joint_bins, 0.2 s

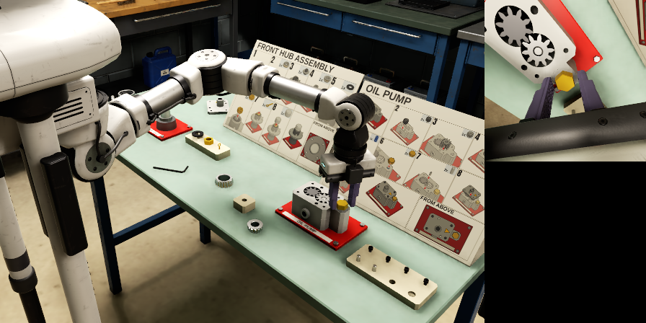R joints -8 100 92 93 81 87 -141, 670 -338 86, 0 0 -100, 84 -54 0, 35. Torso joints 632. Base. Camera -131 -783 717, 62 59 -51, 69 -72 1

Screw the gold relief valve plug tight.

128 128 128 128 128 128 126 81 128 128 128 128
